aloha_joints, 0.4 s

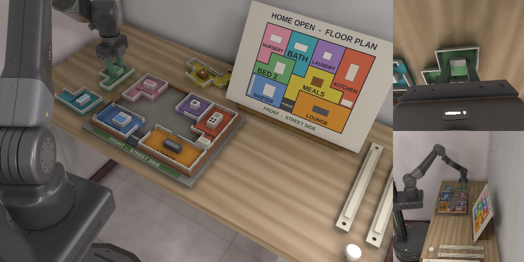R joints -22 60 69 0 51 -57, 639 164 23, 0 0 -100, 98 -19 0, 34. Torso joints 454. Base. Camera -255 -518 842, 64 26 -72, 39 -92 2
[-0.386, 1.048, 1.200, -0.005, 0.893, -0.996, 0.30, 0.454, 0.000, 0.000, 0.000]

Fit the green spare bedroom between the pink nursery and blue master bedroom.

[-0.377, 0.967, 1.225, -0.005, 0.951, -0.935, 0.25, 0.454, 0.000, 0.000, 0.000]
